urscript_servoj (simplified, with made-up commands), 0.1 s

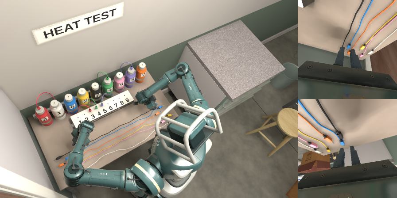R joints 90 33 -121 107 84 -96 8, 355 -252 72, -22 -55 -80, 93 -37 1, 19. L joints 91 44 -115 97 68 -87 -38, 475 323 88, 6 47 -88, -99 10 -1, 19. Torso joints 408. Base. Camera 47 435 1545, 21 -41 -89, -71 -69 15
right: servoj([1.5653, 0.5751, -2.1136, 1.8590, 1.4745, -1.6831, 0.1315])
right: rq_move(212)
left: servoj([1.5849, 0.7722, -2.0121, 1.6959, 1.1951, -1.5133, -0.6553])
left: rq_move(212)
set_torso([0.408])
set_base([0.000, 0.000, 0.0000])

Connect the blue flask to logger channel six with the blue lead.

right: servoj([1.5178, 0.5203, -2.1584, 1.8599, 1.4310, -1.7047, 0.1522])
left: servoj([1.5468, 0.7484, -2.0998, 1.7084, 1.0349, -1.5296, -0.6285])
